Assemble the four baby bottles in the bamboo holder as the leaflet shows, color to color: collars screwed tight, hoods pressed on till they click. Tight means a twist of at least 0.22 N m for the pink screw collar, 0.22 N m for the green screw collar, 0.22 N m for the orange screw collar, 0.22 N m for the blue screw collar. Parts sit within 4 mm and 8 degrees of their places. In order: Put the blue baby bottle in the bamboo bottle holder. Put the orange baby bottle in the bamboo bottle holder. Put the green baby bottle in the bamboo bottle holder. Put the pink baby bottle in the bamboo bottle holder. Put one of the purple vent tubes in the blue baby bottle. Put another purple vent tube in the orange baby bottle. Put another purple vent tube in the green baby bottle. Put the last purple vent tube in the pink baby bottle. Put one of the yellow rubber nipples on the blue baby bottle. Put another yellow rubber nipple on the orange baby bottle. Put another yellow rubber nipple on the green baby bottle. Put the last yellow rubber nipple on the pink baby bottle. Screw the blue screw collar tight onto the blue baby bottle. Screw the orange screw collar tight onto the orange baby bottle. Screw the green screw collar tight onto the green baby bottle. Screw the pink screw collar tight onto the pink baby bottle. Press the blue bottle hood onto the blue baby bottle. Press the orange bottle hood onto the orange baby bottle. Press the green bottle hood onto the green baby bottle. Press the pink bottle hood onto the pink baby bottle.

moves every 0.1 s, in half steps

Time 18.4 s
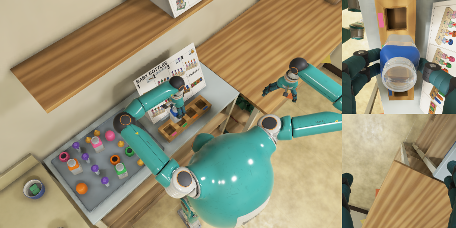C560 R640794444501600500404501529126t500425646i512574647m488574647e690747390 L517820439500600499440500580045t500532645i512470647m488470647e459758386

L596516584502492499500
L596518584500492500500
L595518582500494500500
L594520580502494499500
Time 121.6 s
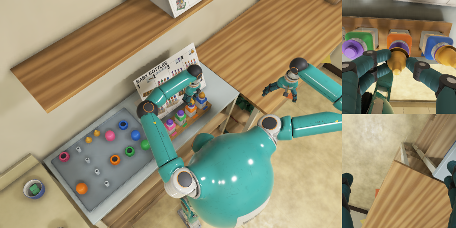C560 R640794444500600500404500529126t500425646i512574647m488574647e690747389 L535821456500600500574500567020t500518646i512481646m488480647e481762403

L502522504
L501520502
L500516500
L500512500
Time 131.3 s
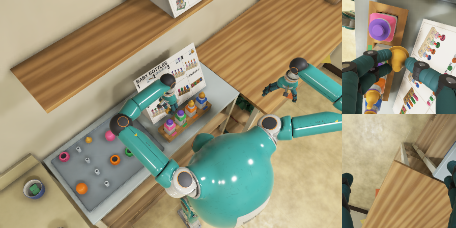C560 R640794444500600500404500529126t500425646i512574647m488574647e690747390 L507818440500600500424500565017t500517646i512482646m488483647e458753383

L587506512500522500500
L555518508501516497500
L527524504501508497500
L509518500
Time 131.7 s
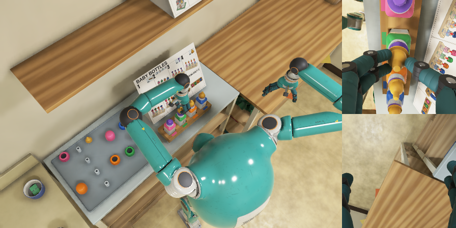C560 R640794444500600500404500529126t500425646i512574647m488574647e690747390 L521821442500600500432500574017t500517646i512482646m488483647e465754391

hold
hold
hold
L499508503
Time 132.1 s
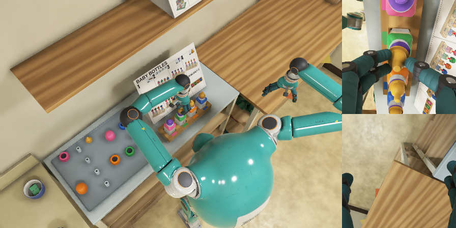C560 R640794444500600500404500529126t500425646i512574647m488574647e690747389 L521822442501600500432500574017t500517646i512482646m488483647e465755391

L497518504
L497522504
L499520503
L500518500
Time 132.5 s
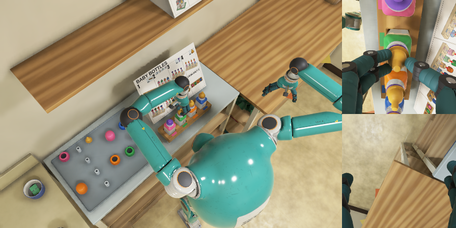C560 R640794444500600500404500529126t500425646i512574647m488574647e690747390 L520826442501600500432500574017t500517646i512482646m488483647e465757392

L502514499
hold
hold
L499504498t500496499i500502500m500503500
L499500498t500499500i500501500m500501500
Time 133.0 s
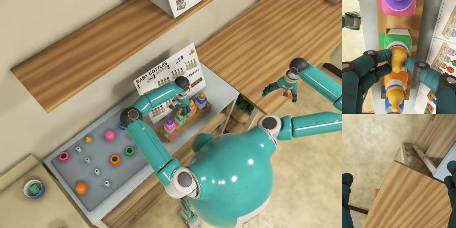C560 R640794444500600500404500529126t500425646i512574647m488574647e690747390 L521826442501600500432500574017t500517645i512482646m488483646e465757392

Lt500501500i500499500m500499500
Lt500502500i500498500m500498500
Lt500503500i500496500m500497500
Lt500504500i500495500m500496500
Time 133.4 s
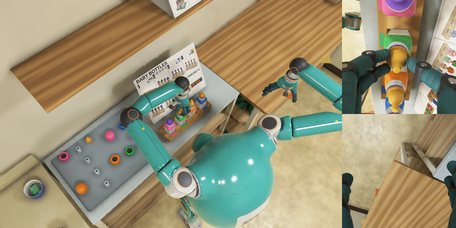C560 R640794444500600500404500529126t500425646i512574647m488574647e690747390 L521826442501600500432500574023t500520646i512480646m488480647e465757392

L500500500t500507500i500495500m500495500
Li500497500
hold
Lt500501500
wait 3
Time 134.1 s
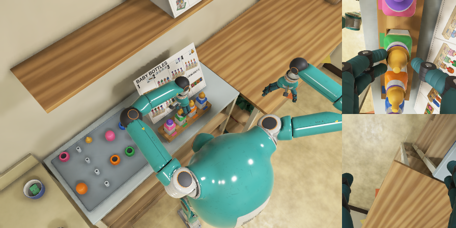C560 R640794444500600500404500529126t500425646i512574647m488574647e690747389 L521826442501600500432500574033t500526646i512476646m488476647e465757392

L500482500
L500462500
L495444498e503464487
L483438497500496500500t500501500i500498501m500498500
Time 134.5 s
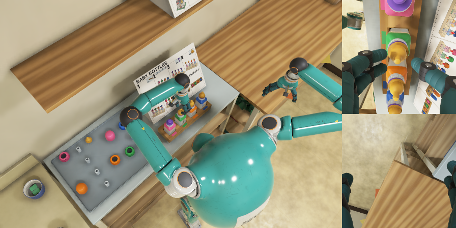C560 R640794444500600500404500529126t500425646i512574647m488574647e690747389 L520821442501600500432500574033t500526646i512476646m488476647e465753390

L460454491500486500500
L434478484498480501500i500498500
L404496479498472501500t500501500
L387508476500466500500
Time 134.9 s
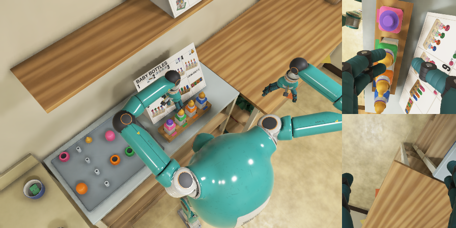C560 R640794444500600500404500529126t500425646i512574647m488574647e690747390 L506812439500600500422500563035t500527646i512474646m488474647e458750382

L381520473500464500500
L381528473498464501500
L384534474498464501500
L382534475499464503500
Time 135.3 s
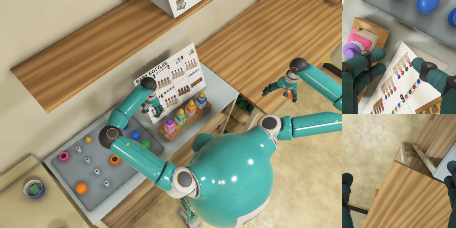C560 R640794444500600500404500529126t500425646i512574647m488574647e690747389 L480818434501600500408501539036t500527646i512474646m488474647e446754367

L384534474499464503500
L384534474500464500500e475512450
L381534473500464500500
L384532474499464503500
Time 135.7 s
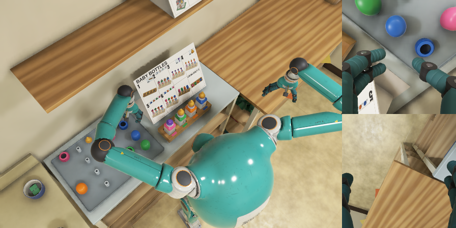C560 R640794444500600500404500529126t500425646i512574647m488574647e689747389 L458825429501600500401501516036t500527646i512474646m488474647e440757355

L382532475499464503500
L385532476500464500500
L383534472500464500500
L383534472501464502500
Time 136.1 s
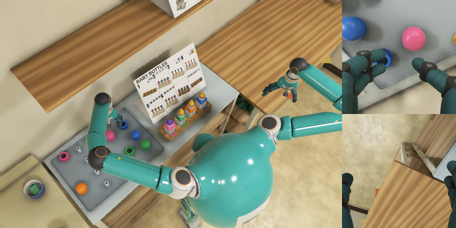C560 R640794444500600500404500529126t500425646i512574647m488574647e689747389 L432831424501600500401501488036t500527646i512474646m488474647e437762350

L384534474499464503500
L388532474499466503500
L398532475501468502500
L416528480501474502500
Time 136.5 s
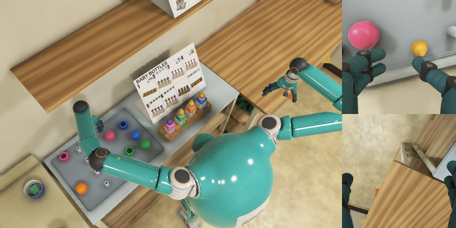C560 R640794444500600500404500529126t500425646i512574647m488574647e689747389 L403839418501600500409501459036t500527646i512474646m488474647e437769352

L442524487500482500500
L465520493498488501500
L483512497499494503500
hold
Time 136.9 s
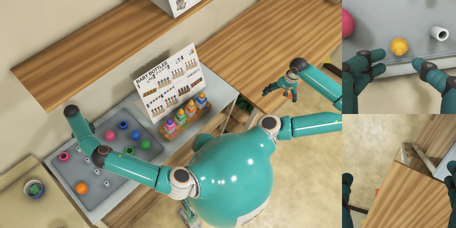C560 R640794444500600500404500529126t500425646i512574647m488574647e689747389 L394844416500600500413500450036t500527646i512474646m488474647e438774356

hold
hold
L500518500
L500536500
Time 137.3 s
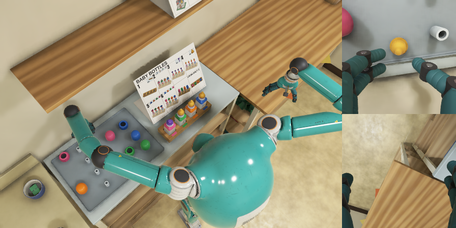C560 R640794444500600500404500529126t500425646i512574647m488574647e689747389 L394845416500600500413500450036t500527646i512474646m488474647e437775356

L502548499
L502548499
L502540499
L502526499
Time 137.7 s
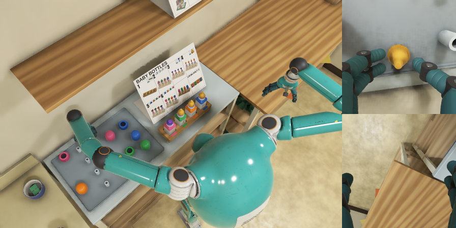C560 R640794444500600500404500529126t500425646i512574647m488574647e689747389 L394855416500600500413500450036t500527646i512474646m488474647e438780357

L500512500
L499504498
hold
hold
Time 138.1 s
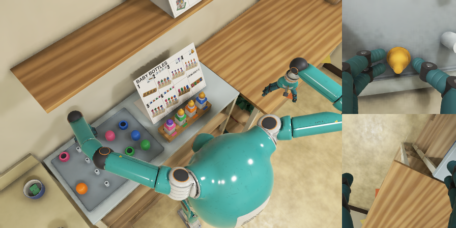C560 R640794444500600500404500529126t500425646i512574647m488574647e689747389 L395856416500600500413500450036t500527646i512474646m488474647e438780357

Lt500496500i500504500m500505500
Lt500495500
Lt500495500i500504500m500505500
Lt500495500i500504500m500505500
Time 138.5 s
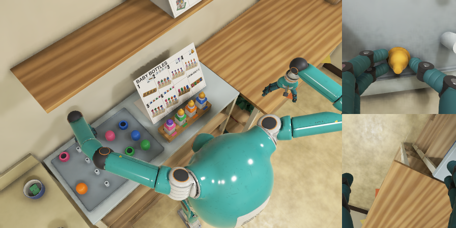C560 R640794444500600500404500529126t500425646i512574647m488574647e689747389 L394856416500600500413500450027t500522646i512478646m488479647e438780357

Lt500495500i500504500m500505500
Lt500495500i500504500m500505500
Lt500499500i500504500m500506500
Li500504500m500500499
Lt500497499i500501500m500502499
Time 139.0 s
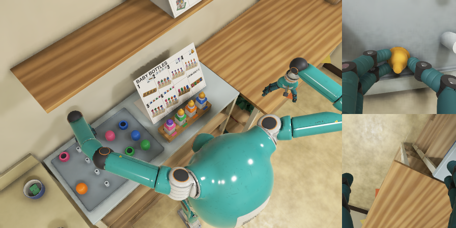C560 R640794444500600500404500529126t500425646i512574647m488574647e689747389 L395856416500600500413500450021t500520646i512482646m488482647e438780357

Lt500493497i500501499m500504498
Lt500493498m500504499
Lt500495498
Lt500496499
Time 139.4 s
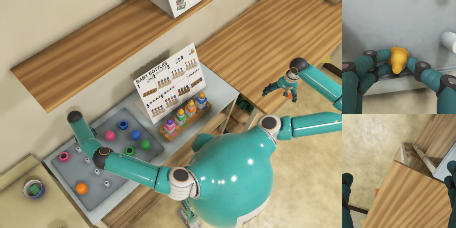C560 R640794444500600500404500529126t500425646i512574647m488574647e689747389 L394856416500600500413500450020t500518645i512481646m488482647e438780357

L501498502
L501482502
L503462501
L514442502500506500500
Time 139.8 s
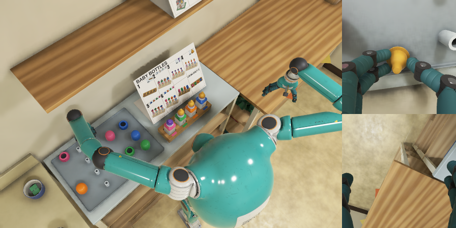C560 R640794444500600500404500529126t500425646i512574647m488574647e689747389 L395853416500600500413500450020t500519645i512481646m488482647e437778356

L534434505500514500500e497448477
L568442510500524500500
L598454513500534500500
L615462516499540498500
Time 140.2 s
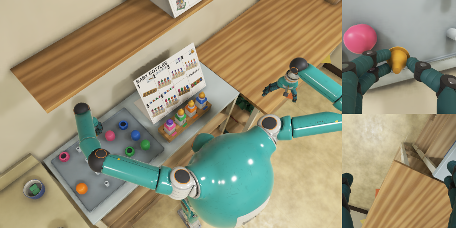C560 R640794444500600500404500529126t500425646i512574647m488574647e690747389 L406841417499600500407499463020t500519645i512481646m488482647e436767349

L623462516499544498500t500495499i500503500
L625466517499544498500m500505499
L627466516501544497500i500504499
L627466516501544497500
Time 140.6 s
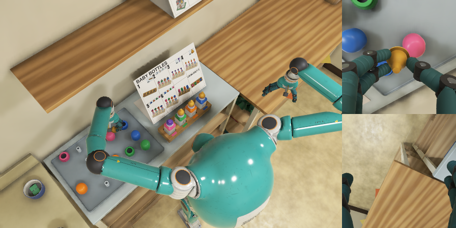C560 R640794444500600500404500529126t500425646i512574647m488574647e690747389 L436832420500600500400500499019t500518646i512481647m488482647e437761346

L625466517499544498500t500495498
L625468517499544498500i500503499e514476533
L627468516501542497500e518474540
L630466517501544497500
